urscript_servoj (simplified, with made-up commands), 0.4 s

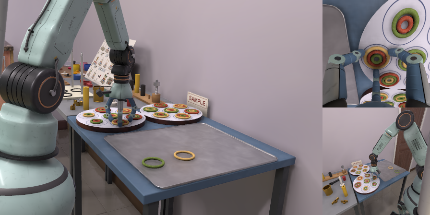R joints -26 18 120 -6 34 -25, 352 184 35, 0 0 -100, 56 83 0, 63, tips 0 -38 146, 35 20 146, -35 20 147. Torso joints 255. Base. Camera -294 -832 419, 62 74 -26, 78 -63 5
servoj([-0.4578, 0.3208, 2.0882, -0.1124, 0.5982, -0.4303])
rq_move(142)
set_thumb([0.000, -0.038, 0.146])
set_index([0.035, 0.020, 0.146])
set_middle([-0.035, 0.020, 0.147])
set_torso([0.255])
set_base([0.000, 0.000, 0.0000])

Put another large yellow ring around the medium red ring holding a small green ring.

servoj([-0.4580, 0.3194, 2.0888, -0.1124, 0.5990, -0.4302])
rq_move(132)
set_thumb([0.000, -0.042, 0.146])
set_index([0.038, 0.022, 0.147])
set_middle([-0.038, 0.021, 0.147])
set_base([0.000, 0.000, 0.0001])
